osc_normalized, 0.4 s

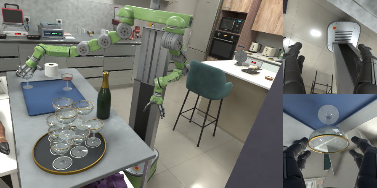R 507 -801 130, 23 -53 -82, 92 39 0, 102, tips 19 -59 147, 18 59 147, -18 59 147, -18 -59 147. L 133 186 5, 0 0 -100, 0 -100 0, 126, tips 18 74 147, 18 -74 147, -18 -74 147, -18 74 147. Base. Camera 1354 654 744, -82 -40 -42, -49 86 14

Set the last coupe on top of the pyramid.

[0.000, 0.002, -0.046, 0.000, 0.000, 0.000, -0.23, 0.000, 0.019, 0.000, 0.000, -0.047, 0.000, 0.000, -0.031, 0.000, 0.000, 0.063, 0.000, 0.000, 0.000, 0.000, 0.000, 0.000, 0.000, -1.00, 0.000, 0.000, 0.000, 0.000, 0.000, 0.000, 0.000, 0.000, 0.000, 0.000, 0.000, 0.000, 0.000, 0.000, 0.000]
